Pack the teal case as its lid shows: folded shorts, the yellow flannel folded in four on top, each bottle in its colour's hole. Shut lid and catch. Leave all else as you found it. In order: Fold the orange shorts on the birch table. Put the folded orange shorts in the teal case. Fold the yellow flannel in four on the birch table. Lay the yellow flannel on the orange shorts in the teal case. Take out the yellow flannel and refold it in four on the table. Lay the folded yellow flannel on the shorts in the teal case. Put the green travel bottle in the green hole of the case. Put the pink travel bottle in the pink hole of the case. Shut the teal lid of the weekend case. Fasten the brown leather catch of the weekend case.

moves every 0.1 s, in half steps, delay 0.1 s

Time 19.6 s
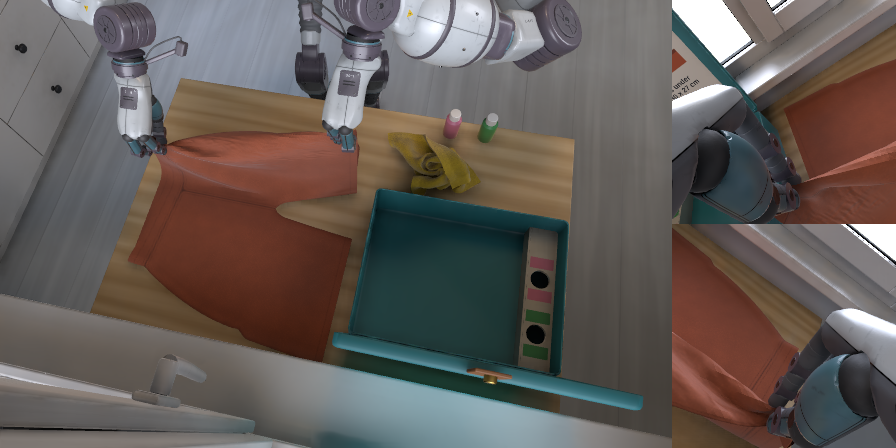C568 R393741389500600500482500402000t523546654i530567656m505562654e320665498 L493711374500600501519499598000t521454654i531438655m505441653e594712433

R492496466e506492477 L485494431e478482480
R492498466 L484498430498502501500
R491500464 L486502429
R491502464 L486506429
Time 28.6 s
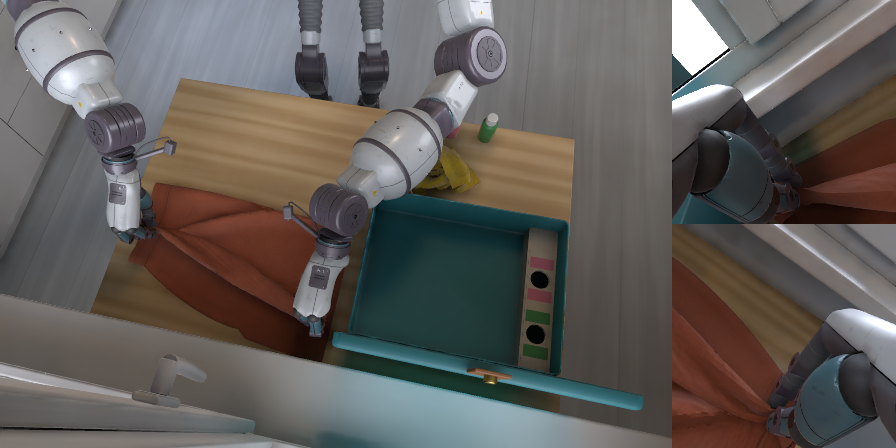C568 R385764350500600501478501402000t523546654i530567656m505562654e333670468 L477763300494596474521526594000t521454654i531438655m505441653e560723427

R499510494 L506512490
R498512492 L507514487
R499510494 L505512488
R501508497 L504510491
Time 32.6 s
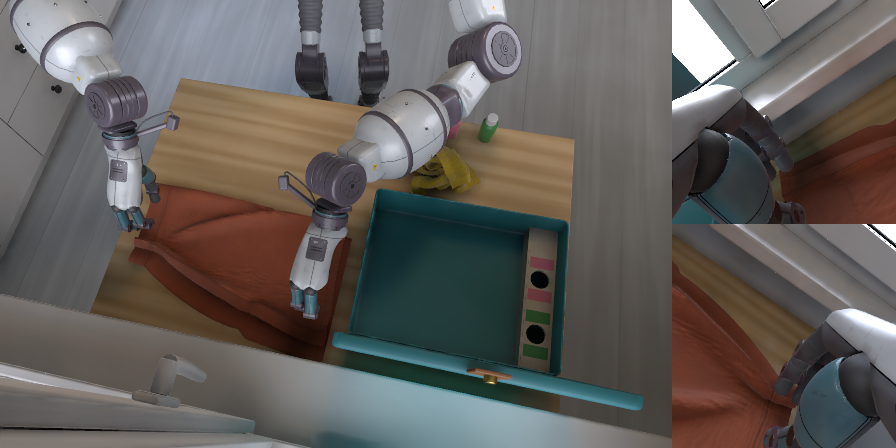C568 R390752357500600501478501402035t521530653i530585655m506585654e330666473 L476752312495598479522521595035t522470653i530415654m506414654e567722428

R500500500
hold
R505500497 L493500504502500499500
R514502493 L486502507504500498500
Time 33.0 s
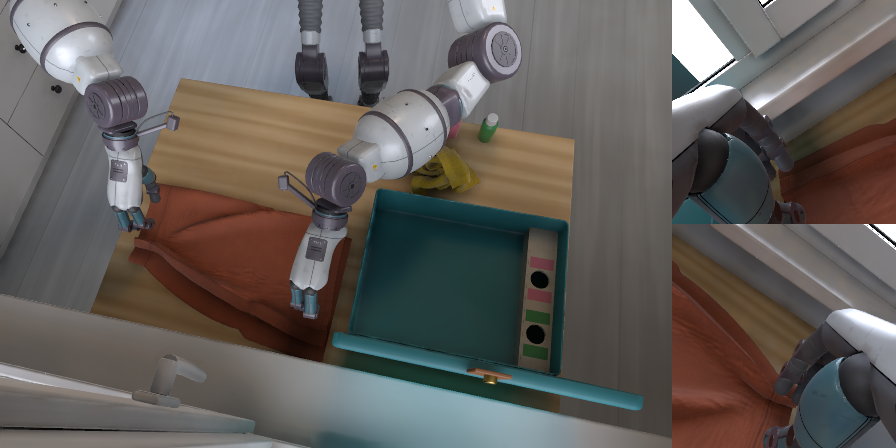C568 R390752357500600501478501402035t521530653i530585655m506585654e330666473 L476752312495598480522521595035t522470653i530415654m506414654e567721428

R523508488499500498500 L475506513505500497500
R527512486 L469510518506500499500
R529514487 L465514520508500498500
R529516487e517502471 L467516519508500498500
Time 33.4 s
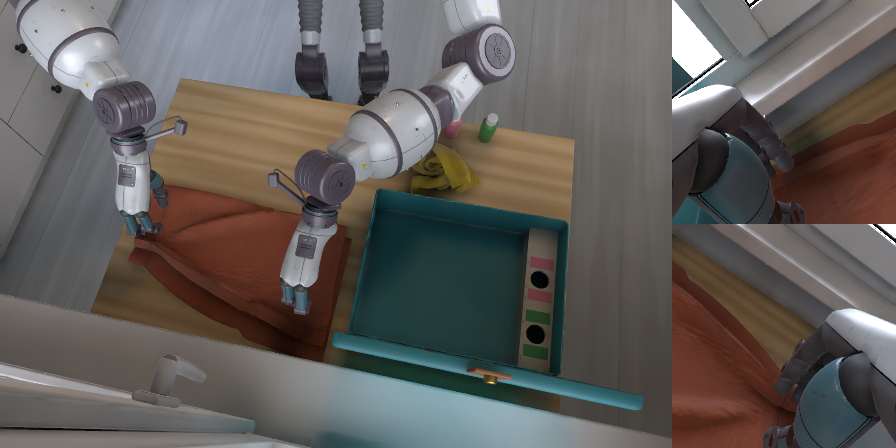C568 R394754354501600501478501402035t521530653i530585655m506585654e332667470 L471753315496599484522517596035t522470653i530415654m506414654e564722427

R529520487498500501500e517500471 L469518518508500498500
R527522486e516504474 L471522517508500498500
R523526488 L472526516510498497500
R520528490 L474528515510500497500
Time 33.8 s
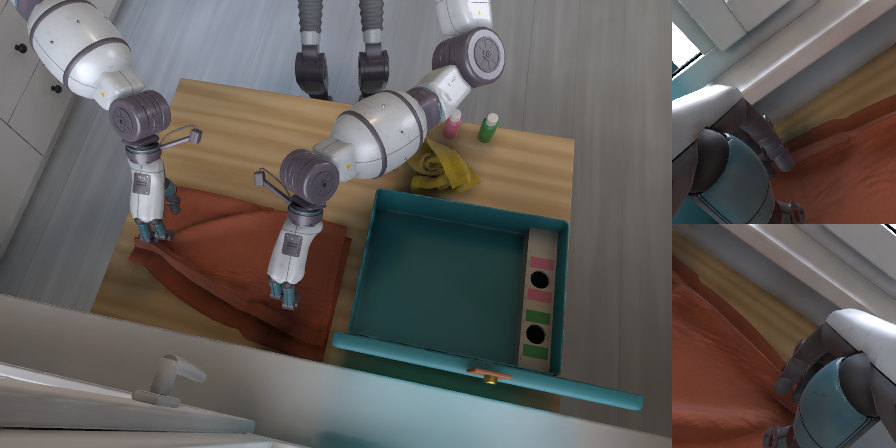C568 R399757352500600500478500402035t521530653i530585655m506585654e335667464 L466757318498599489522512597035t522470653i530415654m506414654e559723426

R516532492 L476532515510500497500
R514534493 L481534512508500498500
R511538495 L482536509508500498500e479500499
R508536494 L487536505508500498500
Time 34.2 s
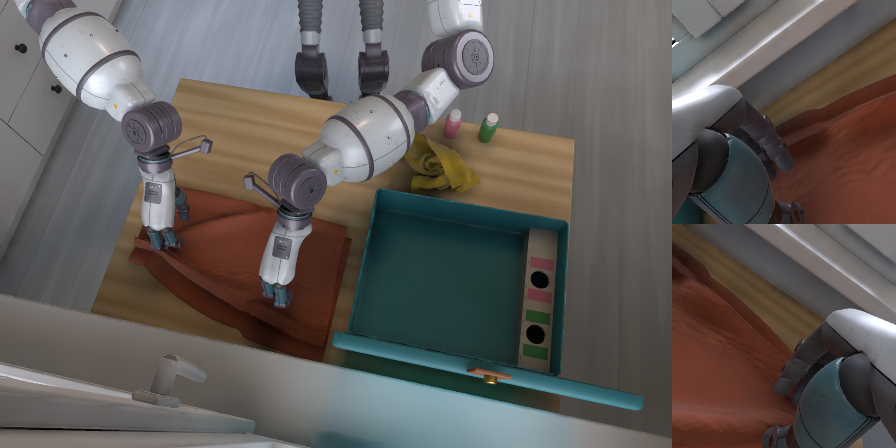C568 R403763350500600500478500402035t521530653i530585655m506585654e338671460 L461763321499600495522505597035t522470653i530415654m506414654e553724426

R504526487 L491524491
R500514478 L494514479504500500500
R496502475 L497502472
R498502483 L499498476
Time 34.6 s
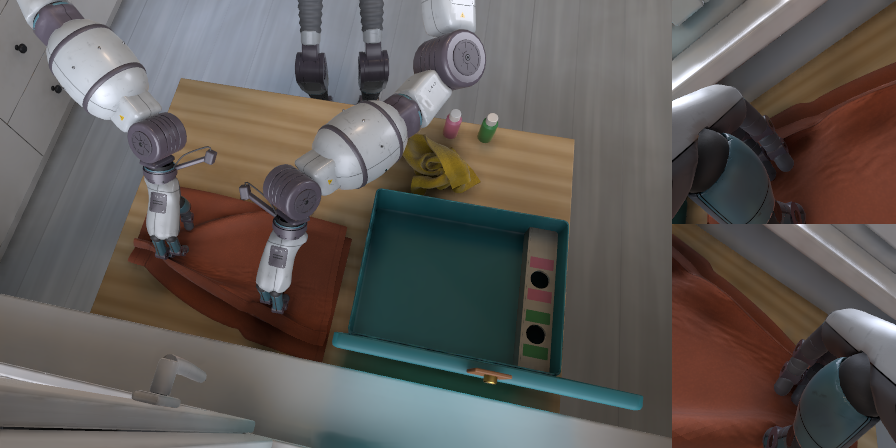C568 R404769347500600500478500402035t521530653i530585655m506585654e340673457 L459769320500600500522500598035t522470653i530415654m506414654e549723426

R498500492 L500500487
hold
hold
R500500500
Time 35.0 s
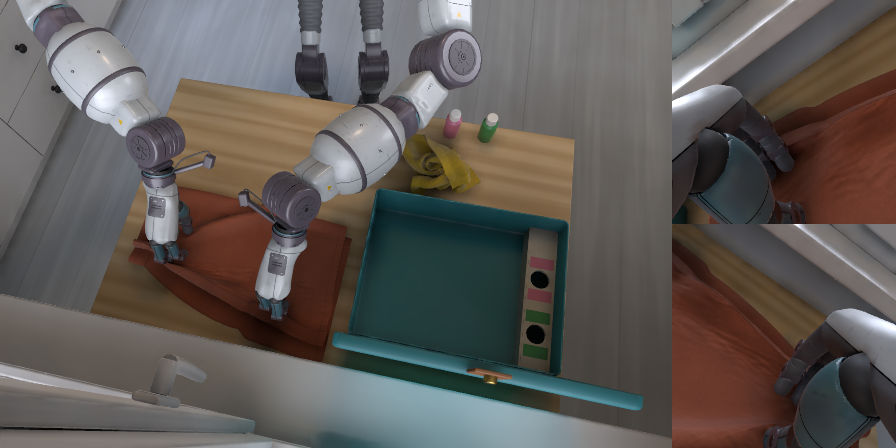C568 R404769345500600500478500402035t521530653i530585655m506585654e341673456 L459769317500600500522500598035t522470653i530415654m506414654e546721424

hold
R500504500 L500504500
R499506498 L499506498
R500506496 L499506494
R500504491 L499504489
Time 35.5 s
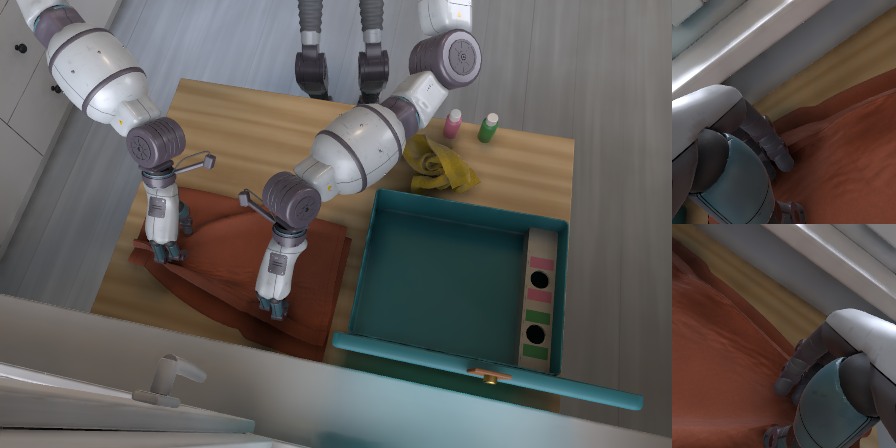C568 R403770345500600500478500402035t521530653i530585655m506585654e341674456 L459769317500600500522500598035t522470653i530415654m506414654e546721425

R498502487 L500502487
R497502486e505496493 L499502485
R497500486e508496489 L499500485
R498500487e505494493 L499500485
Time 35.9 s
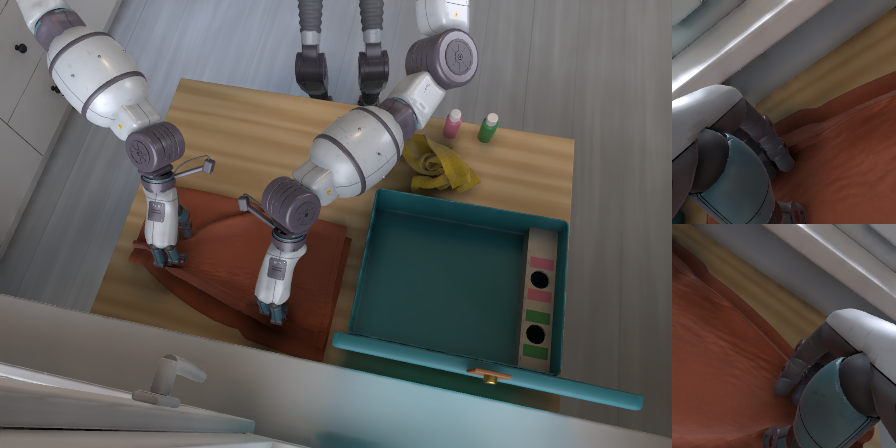C568 R403770343500600500478500402035t521530653i530585655m506585654e342674455 L458770315500600500522500598035t522470653i530415654m506414654e544720424

R499500489 L498498487
R497500490 L499500489
hold
hold
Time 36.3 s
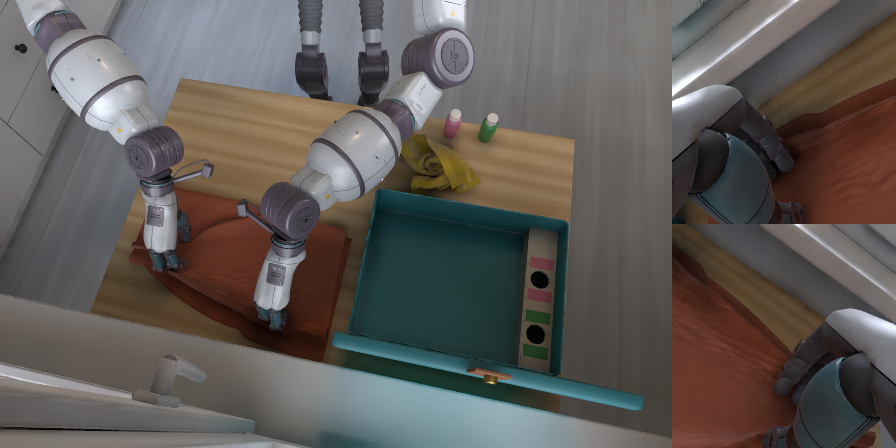C568 R403770341500600500478500402035t521530653i530585655m506585654e343673453 L458770312500600500522500598035t522470653i530415654m506414654e542719423

hold
Rt500501500
hold
L501500497
R499500498 L499500494
R501500497 L499500489
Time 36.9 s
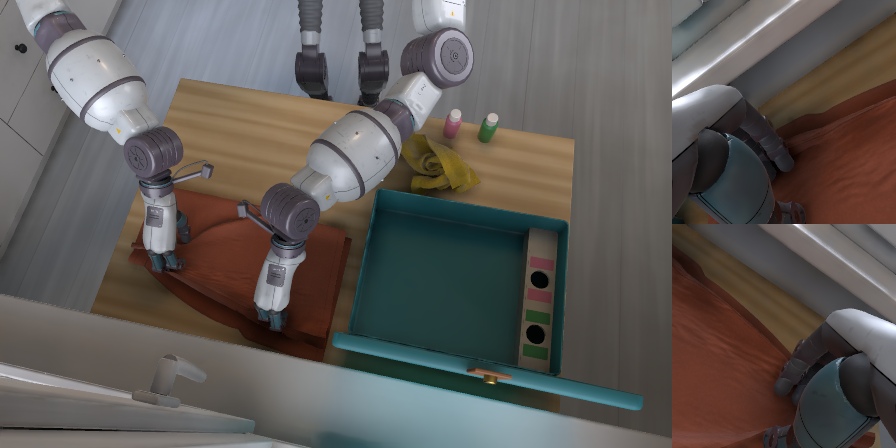C568 R403770340500600500478500402034t521531653i530585655m506585654e343673453 L458770312500600500522500598035t522470653i530415654m506414654e541718423

R500500496 L497500486
R499500494 L498500483
R499500494 L497500481
R500500496 L498500483t499499500
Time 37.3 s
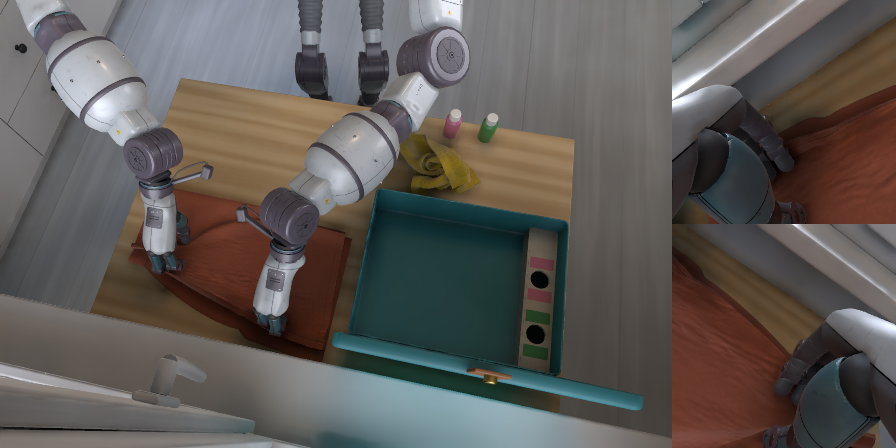C568 R403770340500600500478500402034t521531653i530585655m506585654e344673453 L458770309500600500522500598035t522470653i530415654m506414654e539717422

R500500496 L500498487
L500500491
L500500496
hold
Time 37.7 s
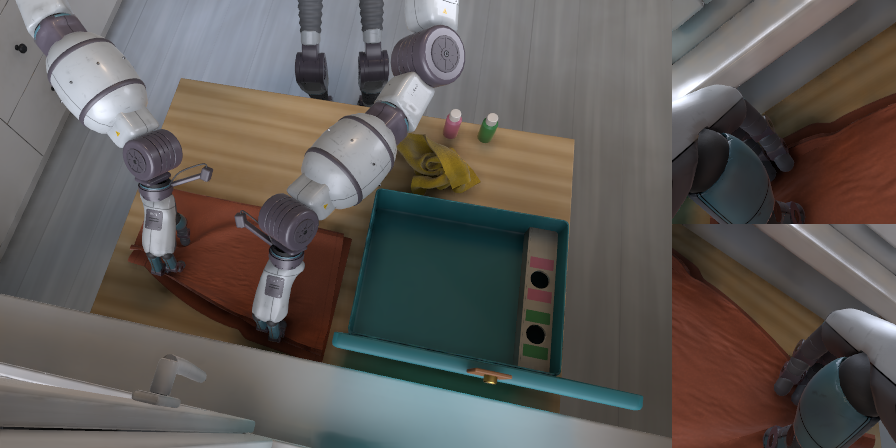C568 R403770339500600500478500402034t521531653i530585655m506585654e344673452 L458770306500600500522500598034t521469653i530415654m506414654e536715421

hold
hold
R498484501 L499486503
R497466499 L498468505
R494450501498492501500 L497450511497506499500
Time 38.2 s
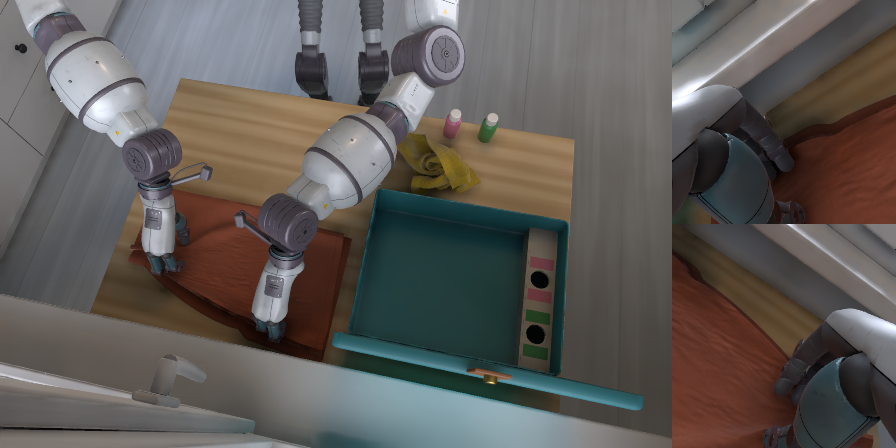C568 R402768339500600500478500402034t521531653i530585655m506585654e344673453 L457768306500600500522500598034t521469653i530415654m506414654e536715421

R491446505500484500500t500499500i500501500m500501500 L496446518499514498500t500501500i500499500e528486493
R486448507500478500500 L491446527500522500500e535486493
R482452505500474500500t500498500m500502500 L486448534501526502500t500502500i500498500m500499500
R477460507500472500500i500501500 L483454542502528499500i500499500
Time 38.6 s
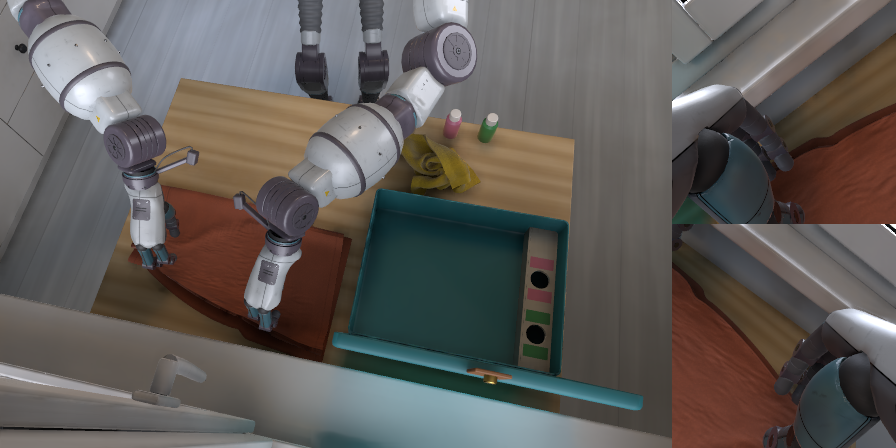C568 R400758339500600499490499401036t521530653i530586655m506586654e341669456 L456757311500600499532501595035t521470653i530414654m506414654e542713420

R478464509500470500500i500501500e479478529 L480460549502528499500i500499500m500498500
R476468510500470500500t500498500i500502500m500502500e481478528 L480462553502528499500t501502500i500499500m500498500
R476472510500472500500t500499500m500501500 L479466556503526501500
R475476508502472499500t500498500i500502500m500502500 L476470555501528502500t500503500i500498500m500498500
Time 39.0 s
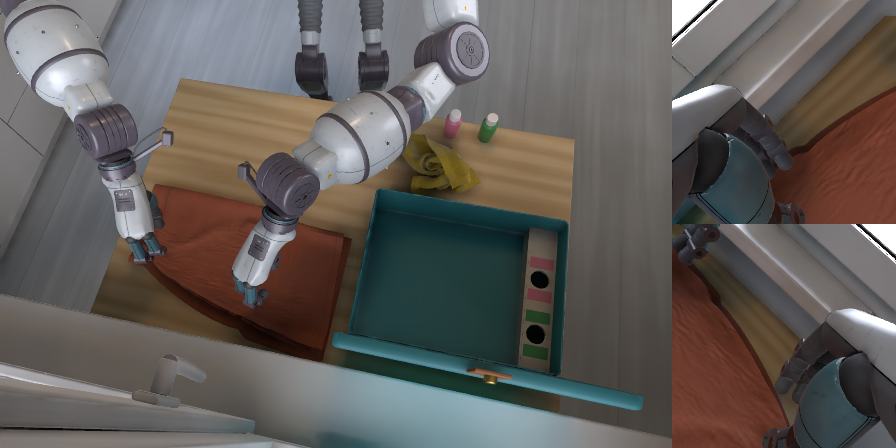C568 R396751341499600499508499400038t521529653i530587655m506587654e336664462 L453750319501600499548501588038t521471653i530413654m506412654e548713420

R476482510502472499500m500501500 L476478553503528501500t500501500
R477488507500470500500t500497500i500502500m500502500 L476486550502528499500t500502500i500497500m500498500
R480492508500470500500t500499500i500501500m500501500 L477490548502528499500i500499500
R481496507500472500500t500498500i500502500m500502500 L476494546503528501500t500502500i500498500m500498500
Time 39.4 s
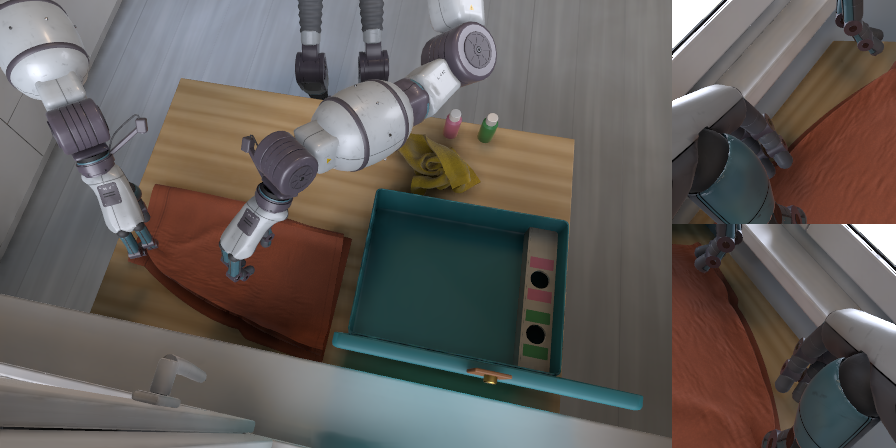C568 R391747343500600499531499405043t521526653i530590655m506590655e333663467 L448745331500600498566501575043t521473653i530410654m505410654e551714421

R481498507500472500500 L477494543503528501500
R483498506500470500500t501497500i500502500m500502500 L475494544503530501500t500502500i500498500m500498500
R483496506502470499500t501499500i500501500m500501500 L476494541502530499500
R484498508502472499500t500497500i500502500m500502500e500504500 L475494542500528500500t500503500i500498500m500498500e501496497
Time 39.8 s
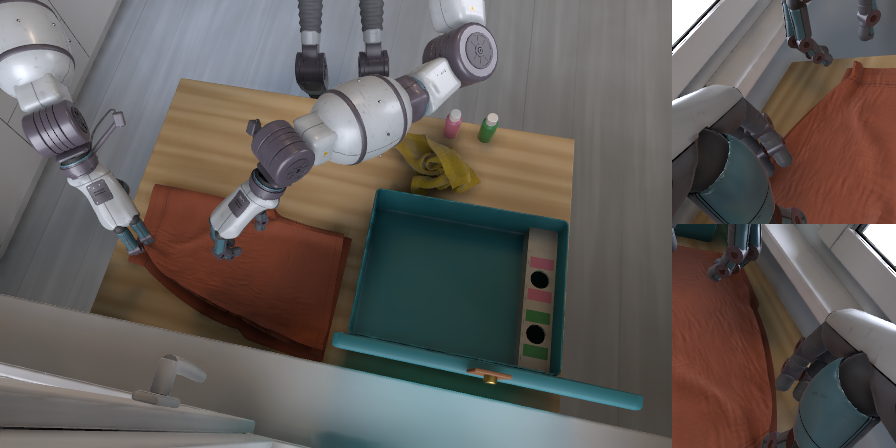C568 R387746345500600499550499413047t521525653i530591655m506592655e332665469 L443743340500600499580501560046t521475653i530408654m505408654e552715422

R485498506500472500500t500499500i500501500m500501500 L475496542500528500500t500501500i500499500m500499500
R486500507500470500500t500497500i500503500m500503500 L475498542503528501500t500503500i500498500m500498500
R486500507500470500500t500499500i500501500m500501500 L472498541503530501500t500501500
R485500506500472500500t500497500i500503500m500503500 L471498540502530499500t500503500i500497500m500498500
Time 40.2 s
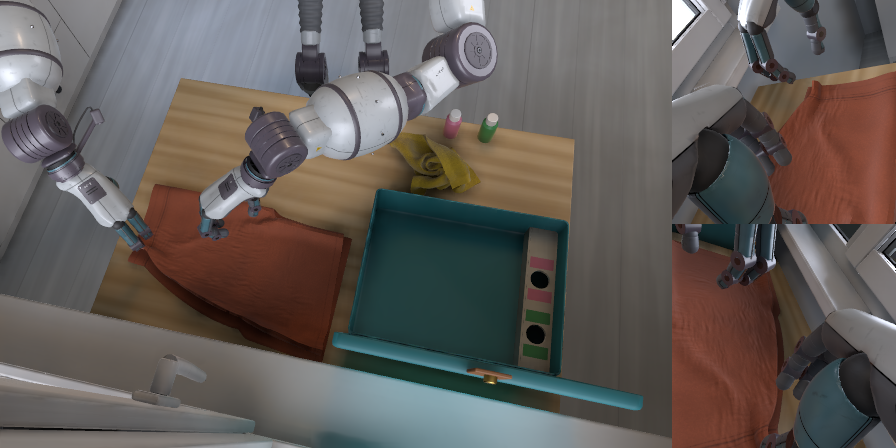C568 R384746346500600499566499425051t521523653i530594655m506594655e332666469 L438742349500600499590501543051t521477653i530407655m505406654e552715422

R487498505501472502500t500499500i500501500m500501500 L471498540500528500500t500501500i500499500
R491500505501476502500t500498500i500502500m500502500 L476498532500522500500t500502500i500498500m500498500
R493500504500484500500 L483502524502516499500
R495502503502492499500 L493500513503510501500
